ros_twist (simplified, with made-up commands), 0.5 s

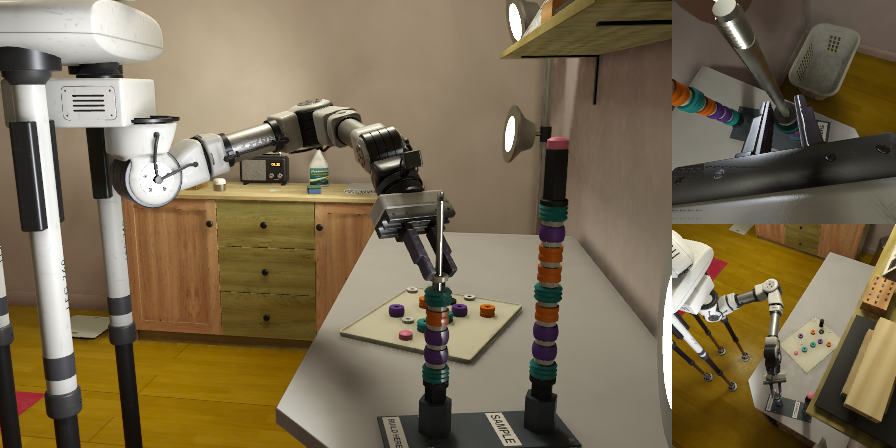R 729 -318 252, 31 -67 -67, -91 -42 1, 25. Base. Camera 583 -1172 499, 0 98 -21, 100 -1 -1

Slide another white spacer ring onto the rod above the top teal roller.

twist: {linear: {x: 0.000, y: -0.001, z: -0.023}, angular: {x: 0.00, y: 0.00, z: 0.00}}
gripper: {position: 0.043}
cmd_vel: {linear: {x: 0.000, y: 0.000}, angular: {z: 0.000}}
